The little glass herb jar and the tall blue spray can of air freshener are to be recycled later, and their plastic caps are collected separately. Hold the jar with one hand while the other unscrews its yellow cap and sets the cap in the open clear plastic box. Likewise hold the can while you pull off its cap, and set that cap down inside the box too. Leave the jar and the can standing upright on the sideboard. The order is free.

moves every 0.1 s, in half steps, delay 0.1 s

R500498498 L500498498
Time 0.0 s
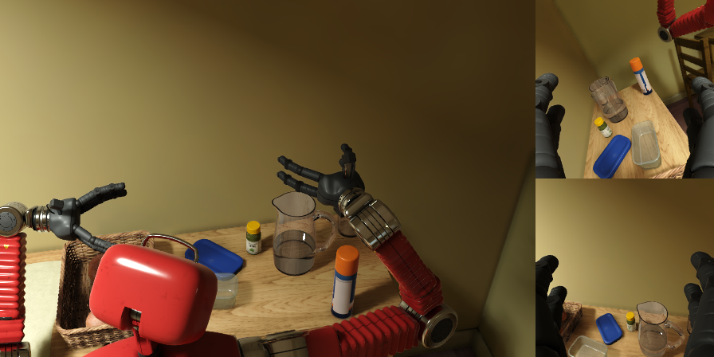C538 R522700519459507591591508541126t518426647i518574647m482574647r482426647e583768472 L412742521599507508504543410126t518574647i518426647m482426647r482574647e352802466

hold
Re490504516
Re483506527
Re483506529
R500498500497498505500t500503500i500497500m500497500r500503500 L500498498498498500500t500497500i500503500m500503500r500497500
R500496500486496515500t500506500i500494500m500494500r500506500 L502498499496492501500t500493500i500507500m500507500r500493500
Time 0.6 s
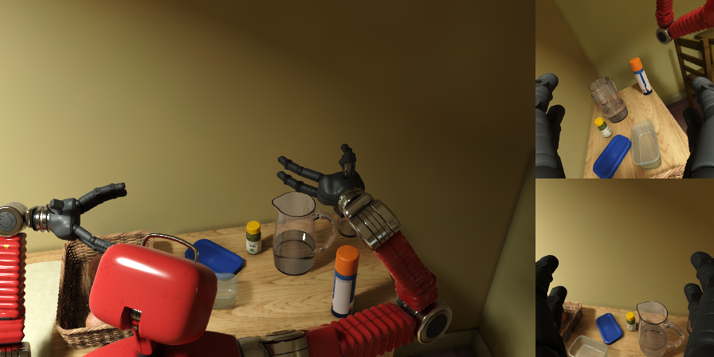C538 R522700519459507591591508541126t518426647i518574647m482574647r482426647e580769476 L412742521599507508504543410126t518574647i518426647m482426647r482574647e352802466

R501498504473492528500t500509500i500491500m500491500r500509500 L508502500493486502500t500490500i500510500m500510500r500490500
R500502510461490540500t500511500i500490500m500490500r500510500 L518510500489482502500t500489500i500511500m500511500r500489500
R497508520451488548500t500509500i500489500m500489500r500511500 L526520504487480501500t500491500i500511500m500511500r500489500
R495512530445490548500t500507500i500489500m500489500r500511500 L532524506487480501500t500493500i500511500m500511500r500489500
R491516537444494546500t500505500i500489500m500489500r500511500 L535528507489482502500t500495500i500511500m500511500r500489500
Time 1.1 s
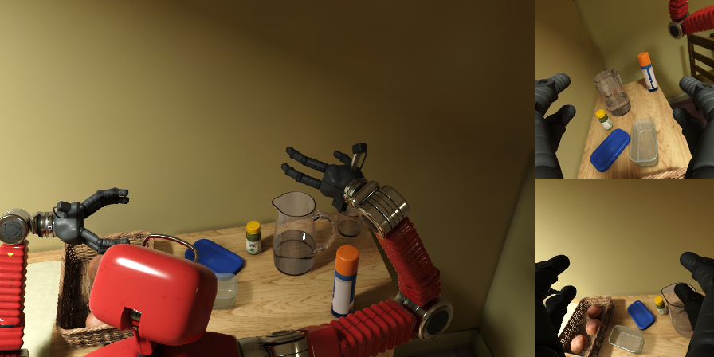C538 R521701522449518584581543540106t518439647i518561647m482561647r482439647e581767476 L416745522598509519515537408105t518561647i518439647m482439647r482561647e351805463

R489522547442496544500t500505500i500489500m500489500r500511500 L541532508489484502500t500495500i500511500m500511500r500489500
R487526552443498540500t500506500i500489500m500489500r500511500 L545536509489484502500t500494500i500511500m500511500r500489500
R486528558444502536500t500507500i500489500m500489500r500511500 L549540510489482502500t500493500i500511500m500511500r500489500
R485528554450504529500t500508500i500489500m500489500r500511500 L551542508490482500500t500492500i500505500m500505500r500495500
R488524542460504521500t500509500i500496500m500496500r500504500 L553542509490484500500t500491500i500505500m500505500r500495500e535530484
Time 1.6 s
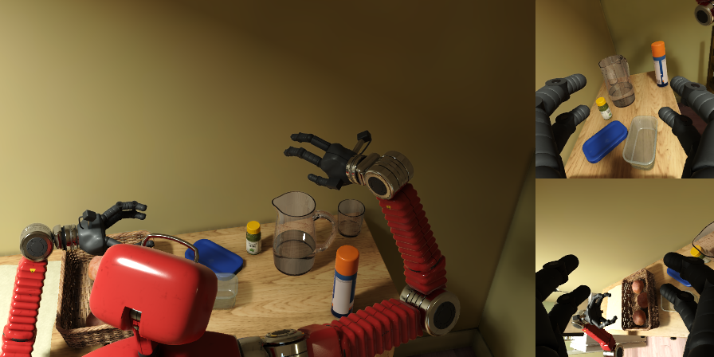C538 R518708534436536568556583508081t518448647i518545647m482545647r482455647e583761473 L426754525593513533529528408080t518552647i518455647m482455647r482545647e354811459

R489520536467504517500t500509500i500495500m500495500r500505500 L553544511490486500500t500491500
R489520538470506515500t500509500r500503500 L553544509490486500500t500500499i500506500m500506500r500494500
R483526552461508517500t500499500i500498500m500498500r500502500e472500547 L551544508490486500500t500487498i500524495m500524495r500476495
R477538569448512518500t500507499i500484497m500484497r500516497e454500571 L551542508490486498500t500498500i500501500m500501500r500499500
R469550585438518518500t500501500i500499500m500499500r500501500 L551544508490484498500t500497500
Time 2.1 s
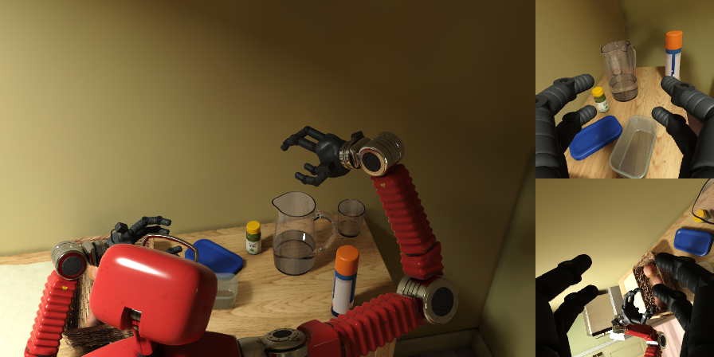C538 R514716545432547556540588475062t518460647i518538647m482538647r482462647e581757478 L440766528588516544541519411061t518542646i518465646m482465646r482535646e363818455

R464556588435524515500t500505500i500501500m500501500r500499500 L550542508490484498500i500488502m500488502r500512502
R462558588433528513500 L546538505490486498500
R465560586436532509500 L544534505490488498500
R463564584437536503500 L540532506490488498500e545520482
R461564577441540498500 L535528507491488496500e545518482
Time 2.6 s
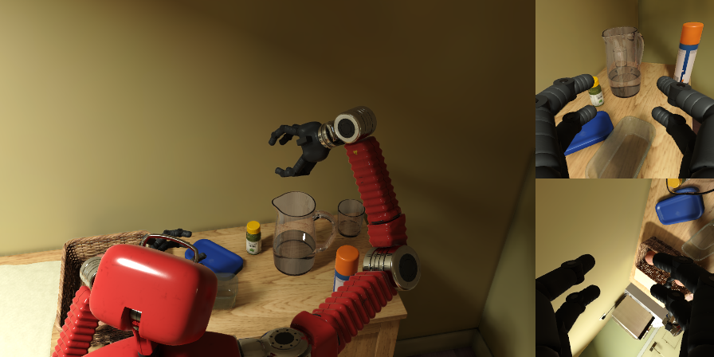C538 R505731568434566537519561423056t518463647i518536647m482536647r482464647e564755498 L452777531582518554553510416062t518539646i518461647m482461647r482539647e374825450

R460564571444546495500 L532524506491490496500e541514483
R462564563449550492500 L527518507493490496500
R465566553451552488500 L521512505495490497500
R465566541456554485500 L516506504495492497500
R468566531461556482500 L510502502
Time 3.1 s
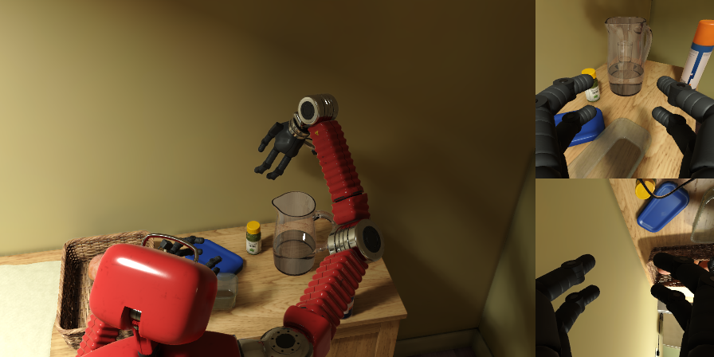C538 R496750585450584522484516403057t518464647i518536647m482536647r482464647e546750511 L460784533578519560561502421062t518539646i518461647m482461647r482539647e384828446

R470568524463558481500
R474568514468558480500 L500498500
R476570506472560479500e462502513
R479578501475562475500e464506512
R485582501477562476500
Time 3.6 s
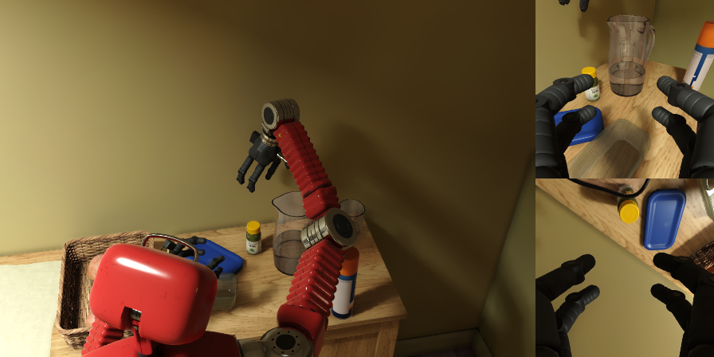C538 R489769591475596512437493423057t518464647i518536647m482536647r482464647e532749516 L461784534577520561562500422062t518539646i518461647m482461647r482539647e386828446

R488582497478558478500
R492574498482552479500
R497556497489540485500
R497538497494526490500
R500518498497512495500
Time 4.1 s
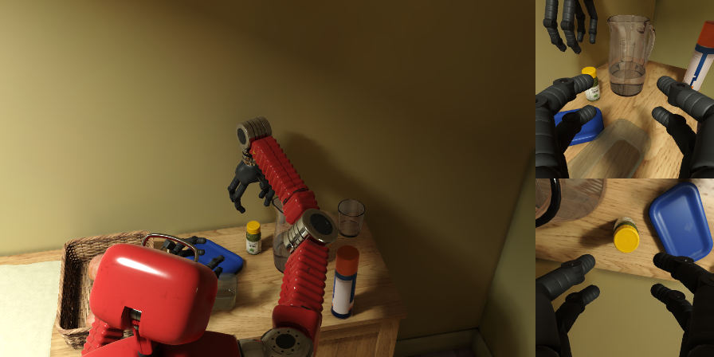C538 R487789591498600502407498462057t518464647i518536647m482536647r482464647e522753519 L461784534577520561562500422062t518539646i518461647m482461647r482539647e385828446

R500506498
hold
R500496498500500500500
hold
hold
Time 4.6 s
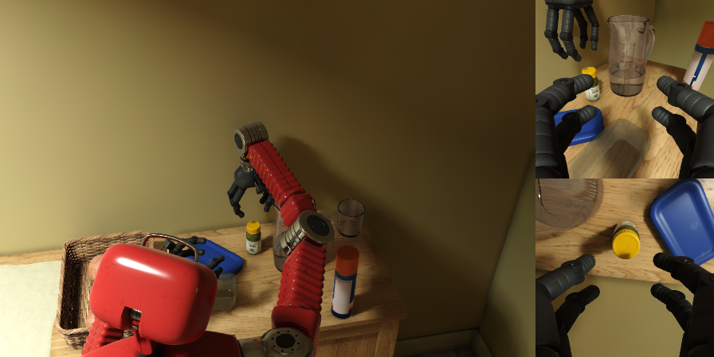C538 R487792590500600500405500467057t518464647i518536647m482536647r482464647e521754519 L461784534577520561562500422062t518539646i518461647m482461647r482539647e385828446

hold
hold
R499494496 L501494496
R499492496
R500494498
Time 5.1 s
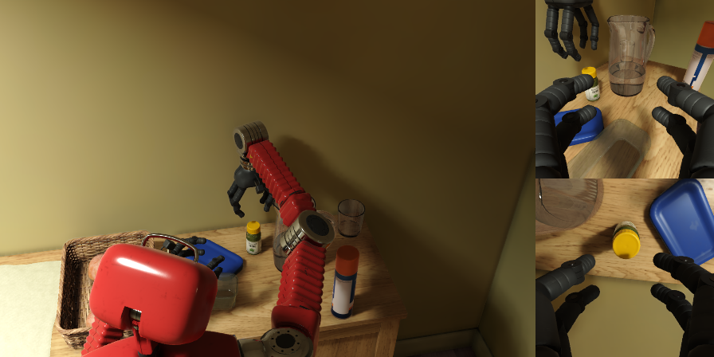C538 R486792590500600500406500467057t518464647i518536647m482536647r482464647e521754519 L461784534577520561562500422062t518539646i518461647m482461647r482539647e385828446

hold
hold
R501514496t500501500i500499500m500499500r500501500
R499532494t500504499i500495499m500495499r500505499
R501544494t500515496i500479495m500479495r500521495
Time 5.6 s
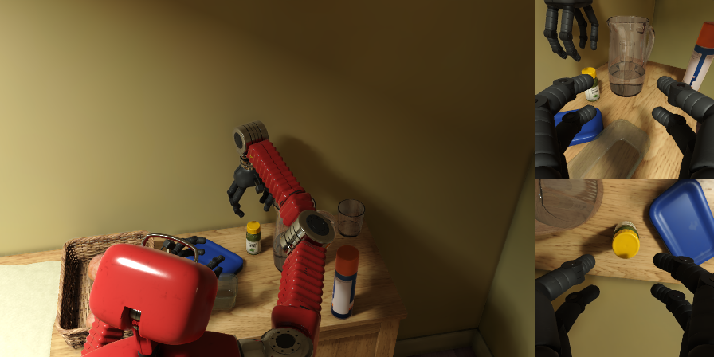C538 R486792590500600500406500467056t518464647i518536647m482536647r482464647e521754519 L461784534577520561562500422062t518539646i518461647m482461647r482539647e386828446

R501544496t500502500i500498500m500498500r500502500
R500540498
R500532498
R500520498
R500512498
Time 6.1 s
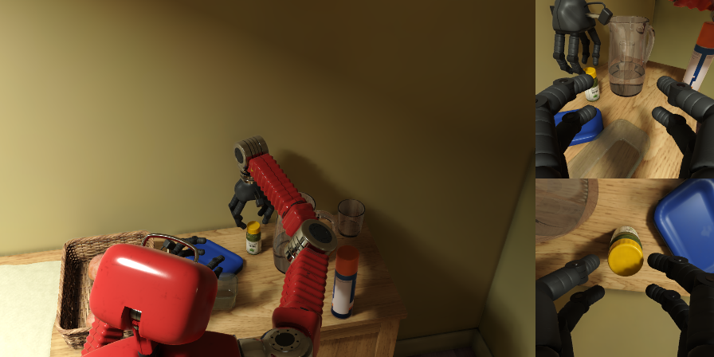C538 R486804590500600500405500467048t518467647i518532646m482532646r482468646e523760518 L461784534577520561562500422062t518539646i518461647m482461647r482539647e386828446

hold
hold
Rt500502500i500498500m500498500r500502500
Rt500506500i500495500m500495500r500505500
Rt500509500i500491500m500491500r500509500
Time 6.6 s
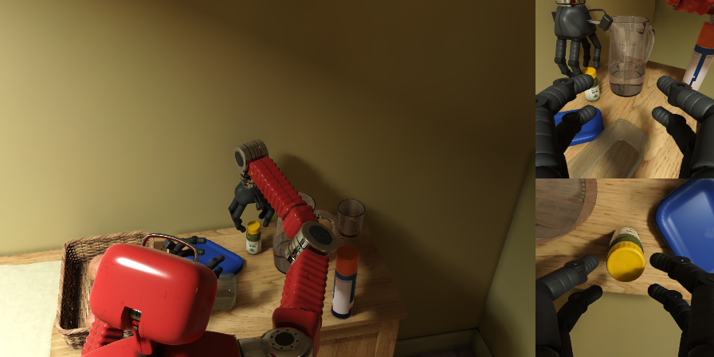C538 R487806590500600500405500467050t518467647i518533646m482533646r482467646e523761518 L461784534577520561562500422062t518539646i518461647m482461647r482539647e386828446

Rt500511500i500489500m500489500r500511500
Rt500511500i500488500m500488500r500512500
Rt500500499i500501500m500488500r500512500
Rt500508497i500489496m500492497r500508497
Rt500522491i500468486m500476488r500524488
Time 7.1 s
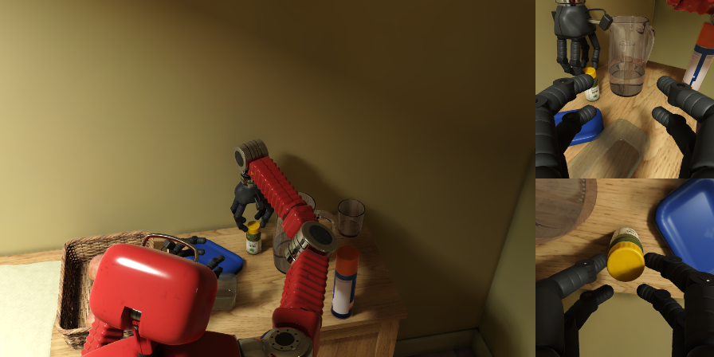C538 R486805590500600500406500467034t518476648i518526648m482519647r482481647e523761518 L461784534577520561562500422062t518539646i518461647m482461647r482539647e386828446

Rt500534483i500453473m500464475r500536475
Rt500537480i500450469m500465475r500535475
Rt500538480i500449469m500471480r500529480
hold
R500496498
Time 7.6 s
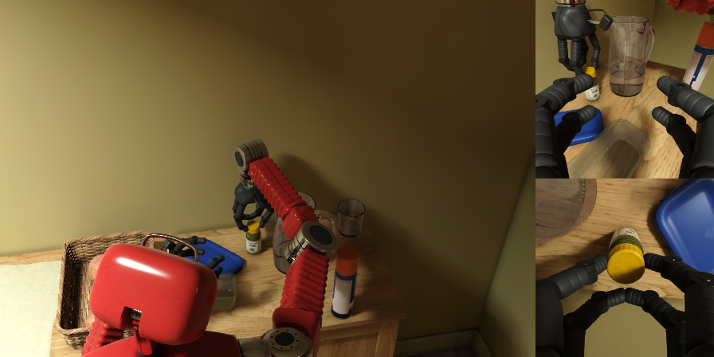C538 R486806590500600500406500467030t518479646i518525646m482505639r482495639e523762518 L461784534577520561562500422062t518539646i518461647m482461647r482539647e386828446

Rt500536481
hold
R500494498
R500486498
R499474498500500498500
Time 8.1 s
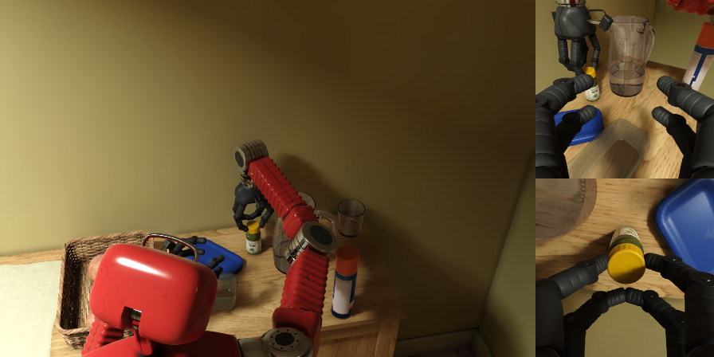C538 R487806590500600500406500467030t518479646i518525646m482505640r482495640e523762518 L461784534577520561562500422062t518539646i518461647m482461647r482539647e386828446

R496452493496498491500
R491432486490494481500
R480418473488492474500e450436511
R471414458488492472500e460432505
R467416449490494475500e471422501
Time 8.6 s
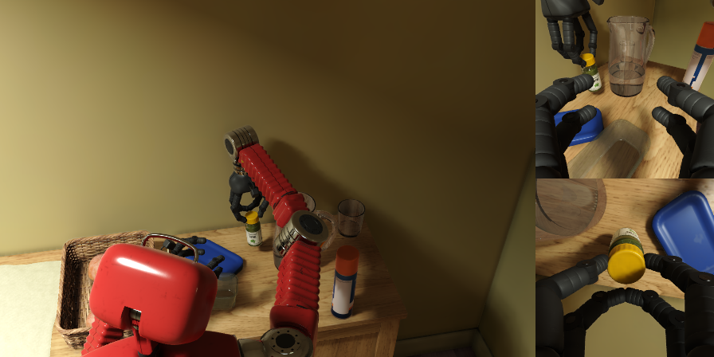C538 R485793587511599495407509464030t518479646i518525646m482505640r482495640e516753519 L461784534577520561562500422062t518539646i518461647m482461647r482539647e386828446

R467424443491498479500e485412492
R465426434492500482500e491404487 Le499500498
R463426425494500482500e492404482
R460430418496502485500e494408476
R462434412497506489500e498414473
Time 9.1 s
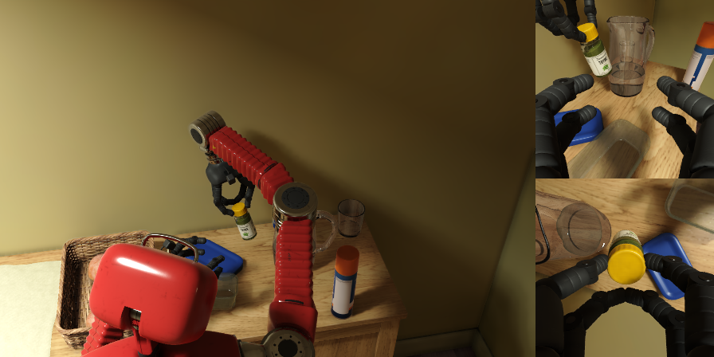C538 R476774572531595489412524460030t518479646i518525646m482505640r482495640e512730517 L461784534577520561562500422062t518539646i518461647m482461647r482539647e385828446

R471446409501512494500e514420468
R477460408506518501500e530420462
R495486429510524511500e550440465
R511510455512528517500e565466470
R520526478515528522500e576490477
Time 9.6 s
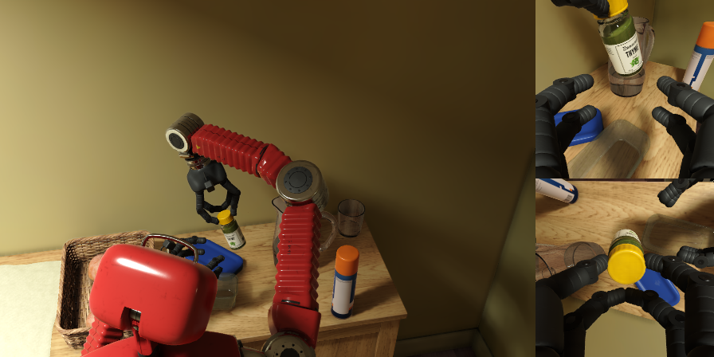C538 R470763550532594489408528472030t518479646i518525646m482505640r482495640e518709509 L461784533577520561562500422062t518539646i518461647m482461647r482539647e386828446

R521528491514528526500e577506481
R517522498514526526500
R516520500514524526500
R512520501513520524500
R506520499509518521500
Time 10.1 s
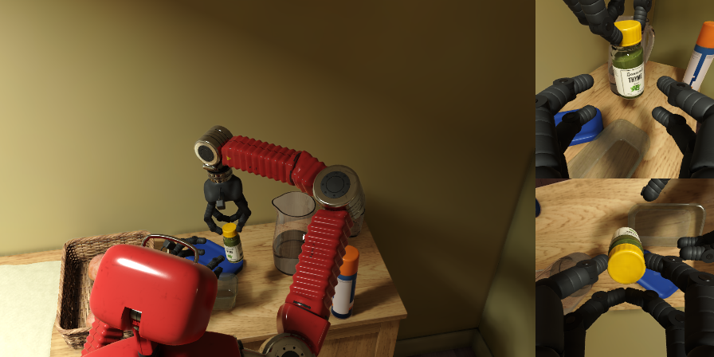C538 R474770548510599496400510498030t518479646i518525646m482505640r482495640e536710504 L461784534577520561562500422062t518539646i518461647m482461647r482539647e386828446

R502520499
R500516498
R500508498500500500500i500448468
R500500498
hold
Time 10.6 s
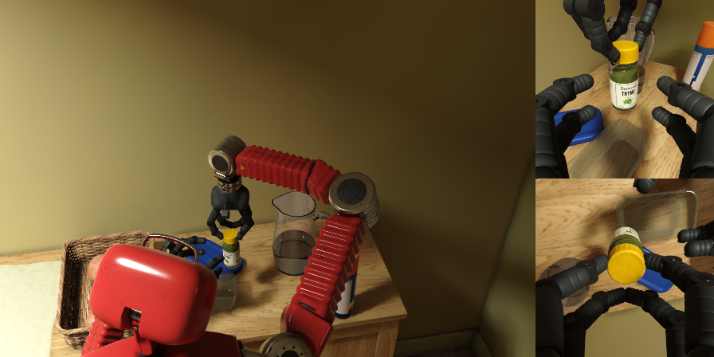C538 R475776548500600500400500506030t518479646i518525646m482505640r482495640e543713503 L461784534577520561562500422062t518539646i518461647m482461647r482539647e386828446

hold
hold
hold
hold
hold
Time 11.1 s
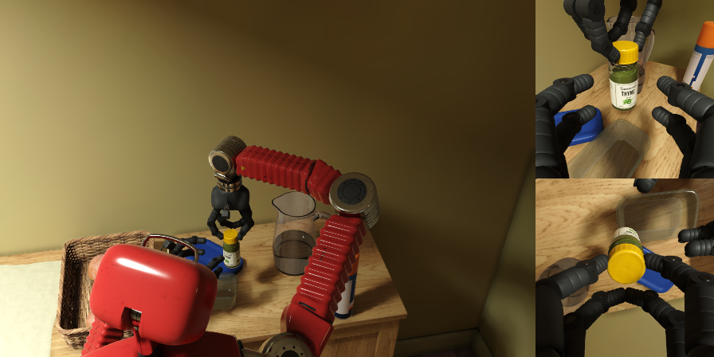C538 R475776548500600500400500506030t518479646i518525646m482505640r482495640e543713503 L461784534577520561562500422062t518539646i518461647m482461647r482539647e386828446

hold
hold
hold
hold
hold
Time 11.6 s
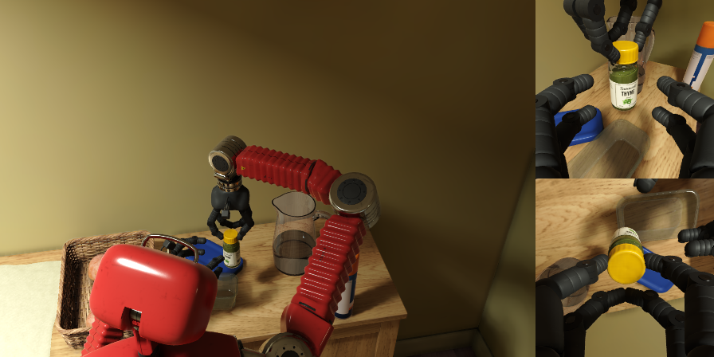C538 R475776548500600500400500506030t518479646i518525646m482505640r482495640e543713503 L461784534577520561562500422062t518539646i518461647m482461647r482539647e386828446

hold
L514504510t500497500i500503500m500503500r500497500
L530512522t500492499i500512498m500512498r500488498
L542518531t500499500i500501500m500501500r500499500
L545518534t500494500i500508499m500508499r500492499e535492510
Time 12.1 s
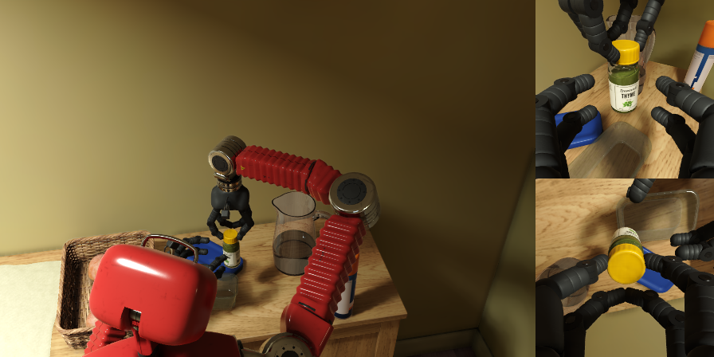C538 R475776548500600500400500506030t518479646i518525646m482505640r482495640e543713503 L464785536577520561562500422056t518536646i518464647m482464647r482536647e387828447

L540514528t500502501i500496501m500496501r500504501
L534510523
L519508515
L511502507t500498500i500502500m500502500r500498500
L506500501t500493500i500507500m500507500r500493500
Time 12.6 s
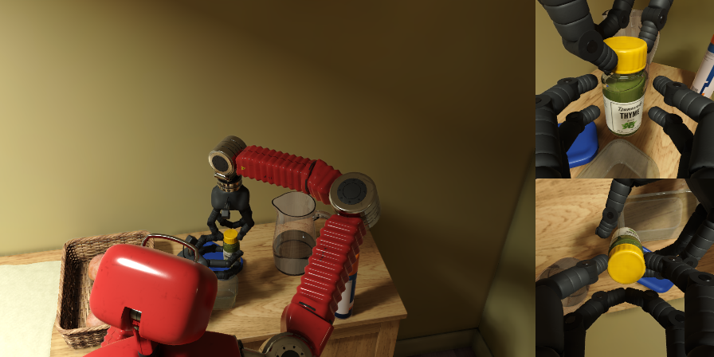C538 R475776548500600500400500506030t518479646i518525646m482505640r482495640e543713503 L473790543577520561562500422055t518535647i518465647m482465647r482535647e393826450

Lt500490500i500511500m500511500r500489500
Lt500489500i500512500m500512500r500488500
Lt500489500i500508500m500511500r500489500
Lt500492497i500515495m500514495r500486495
Lt500479491i500534485m500533485r500467485
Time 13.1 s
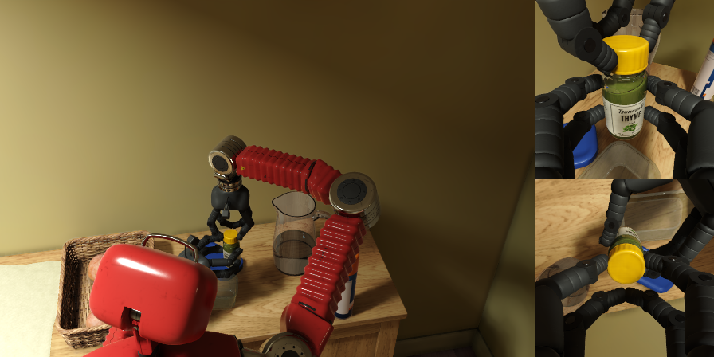C538 R475776548500600500400500506030t518479646i518525646m482505640r482495640e543713503 L474790544577520561562500422038t518526647i518472648m482473648r482527648e394826450

Lt500467482i500550470m500548470r500452471
R500496498500498500500 Lt500466482r500451470
R498496500500482500500 Lm500547472r500452471
R496496499500460500500
R492496498500430500500
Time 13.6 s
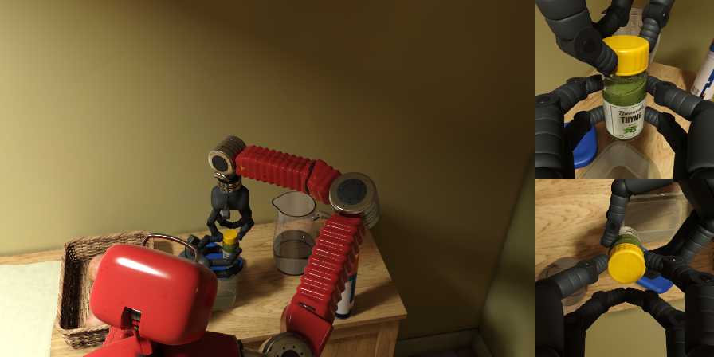C538 R474776548500600500400500501030t519479646i518525646m482505640r482495640e543713503 L474790544577520561562500422034t519524646i518474646m482475646r482526646e394825451

R491496496500406500500
R489496493500392500500
R490496489500392500500e499510506
R493496488500390500500e501510504
R493496486502390500500e503510503
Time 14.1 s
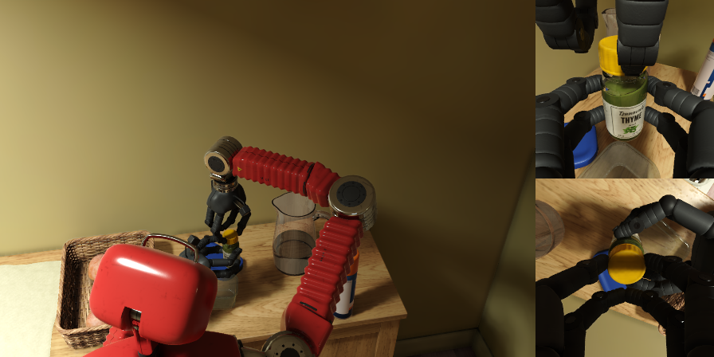C538 R472776547500600500429500430030t519479646i518525646m482505640r482495640e542717505 L474790544577520561562500422034t519524646i518475646m482475646r482526646e394825450

R497496487500392500500
R499496485500394500500
R502496484500392500500
R506496485502392500500
R508496485502390500500e511510498
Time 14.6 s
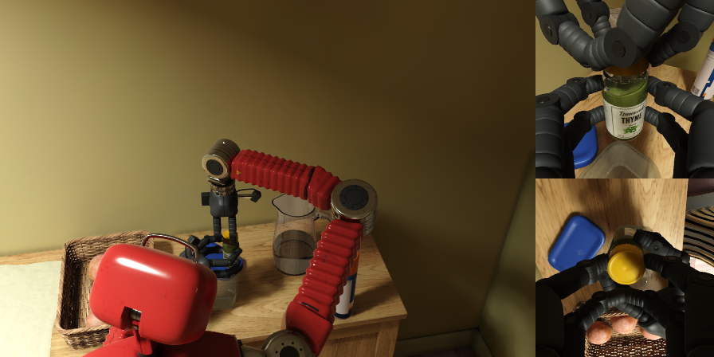C538 R471775544500600500518500402030t518479646i518525646m482505640r482495640e544721506 L474790544577520561562501422034t518524646i518475646m482475646r482526646e394825450

R509496488502394499500e511506497
R511494488502394499500e511512498 Li500546473m500546473
R513494491500392500500e515516497
R516496494500394500500e513512497
R515496496500390500500
